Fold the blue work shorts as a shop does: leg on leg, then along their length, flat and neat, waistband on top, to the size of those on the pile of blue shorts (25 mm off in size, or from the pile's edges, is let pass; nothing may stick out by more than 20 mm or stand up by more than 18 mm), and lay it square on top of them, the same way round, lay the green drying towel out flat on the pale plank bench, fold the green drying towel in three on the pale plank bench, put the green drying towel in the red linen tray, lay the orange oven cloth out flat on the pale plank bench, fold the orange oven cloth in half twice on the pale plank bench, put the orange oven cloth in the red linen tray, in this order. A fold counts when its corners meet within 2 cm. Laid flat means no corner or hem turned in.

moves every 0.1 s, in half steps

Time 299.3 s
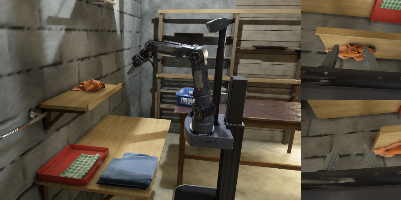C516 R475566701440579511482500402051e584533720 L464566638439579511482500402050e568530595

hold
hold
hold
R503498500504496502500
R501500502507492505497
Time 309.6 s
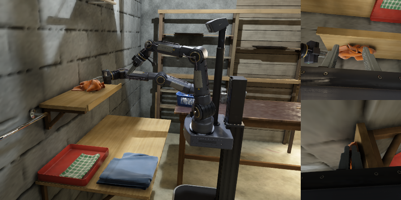C516 R394588683415516450514599508003e522585704 L464566639439579511482500402050e568530594

R506508501
hold
hold
hold
hold
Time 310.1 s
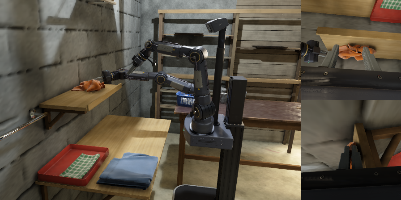C516 R394589683415516450514599508003e522584704 L464566639439579511482500402050e568530594

R509496505500502500500 L504500499500502500500
R517492509500506500500 L509502498501504502500
R526484513502508499500 L513504494502508503500
R534480517502510496500 L517506492502510503500
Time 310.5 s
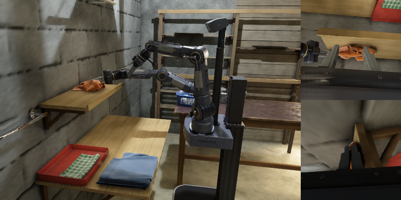C516 R396588684413516453514599507003e526576704 L465567638439578513479500402050e569530592

R539478523502514496500 L517508492502514503500
R541478526502516496500 L517510492504514502500
R545478528503516495500 L517510492505516503500
R544480529502518496500 L515512493505516503500
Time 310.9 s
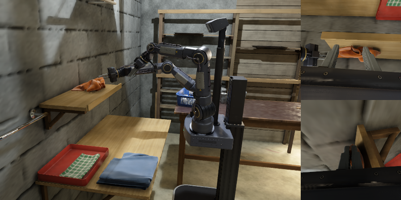C516 R403584689410518461517598507003e535561705 L468569637439577520471502404050e572530585

R544482529502522499500 L515514493502516503500
R542486530500526500500 L513514494502518503500
R540486527500526500500 L512514496505518503500
R540488527500526500500 L511514494505518503500
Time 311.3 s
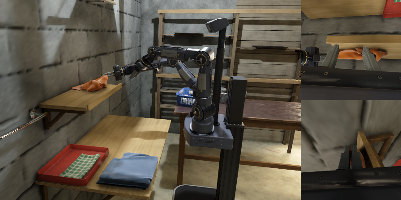C516 R412580696404519478519598504003e545551707 L470572635441574531458504409050e574531580

R540492524502526499500 L512514496505516503500
R543496525502526499500 L512514496505516503500
R544492526500528500500 L512516496504518505500
R544486529498530501500 L511516494504518505500
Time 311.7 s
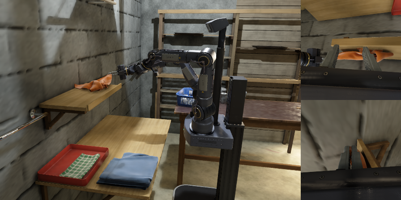C516 R420579701402520496520598501003e552544695 L472575634443571540447506415050e576532576

R542482528498528501500 L513518497505518503500
R542480528500528500500 L513518500505518503500
R547480527499526496500 L516522500504520505500
R548480525498522491500 L516526500504520505500
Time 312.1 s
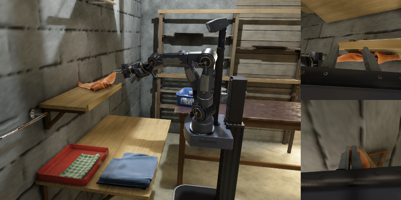C516 R429576706403521515521598497003e559542680 L474580634447568550436507423050e577533573

R548478525496520488500 L516528500507520505500
R548478525496518488500 L517530502505522503500
R549474523496518488500 L517532502505522503500
R550474521497518487500 L517534502505522503500
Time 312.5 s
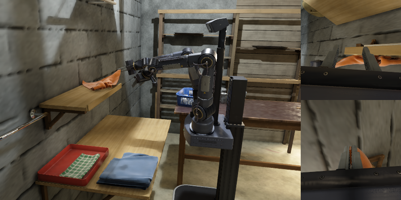C516 R438571711408529527528596491003e568537681 L477586634453565560426508434050e577533573

R551474519496520485500 L518534501507522505500
R551476516496518485500 L517534502505522506500
R549476510496514485500 L515532503504520505500
R549476507495508484500 L515532503504520505500
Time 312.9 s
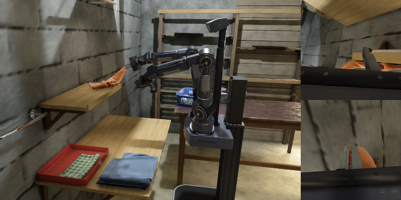C516 R448567714415539536536592485003e575534685 L480593634461561569416507446050e575533574

R551476503493502482500 L515532503505518503500
R552476502491498479500 L517534505505518503500
R553476499491496479500 L516534508504518505500
R553476499491496479500 L516534510504518505500
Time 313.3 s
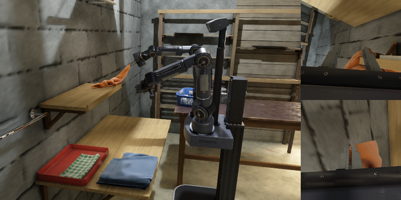C516 R458562714422552534548585480003e583530695 L483600635468557576410507457050e571532577

R553476496491496479500 L516534510505518503500
R553478496491496479500 L516534510505516503500
R552480495491496479500 L513534510504516505500
R553482493491496479500 L513534513504518505500
